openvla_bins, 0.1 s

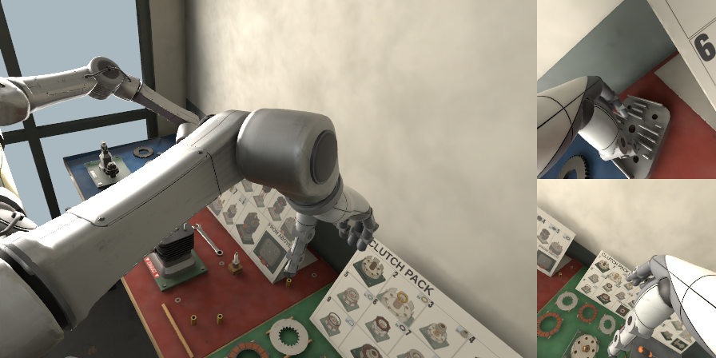R 75 102 538, -11 81 58, 80 -27 53, 104, tips 9 -10 133, 25 112 135, 7 113 135, -11 113 131. L -214 -1 1479, -12 81 57, -82 25 -51, 26, tips 14 -20 134, 16 -79 135, 6 -47 77, -11 -44 69. Base. Camera 1757, 11 -81 -58

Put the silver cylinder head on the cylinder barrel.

128 128 128 128 128 128 255 128 128 128 128 128 128 128 128 128 128 128 128 128 128 128 128 128 128 28 128 127 127 128 129 128 128 128 126 128 128 127 128 128 128
